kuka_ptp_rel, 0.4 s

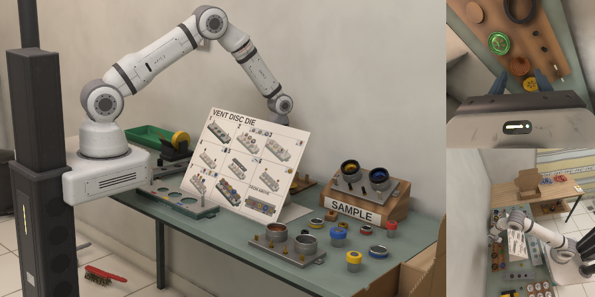R joints 22 51 91 0 38 -86, 606 -218 68, -1 0 -100, 90 -44 -1, 59. Torso joints 572. Base. Camera -839 -1476 740, 65 69 -30, 73 -68 2

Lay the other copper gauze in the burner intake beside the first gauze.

PTP_REL {A1 -0.36, A2 0.64, A3 0.02, A4 -0.31, A5 -0.64, A6 0.01}
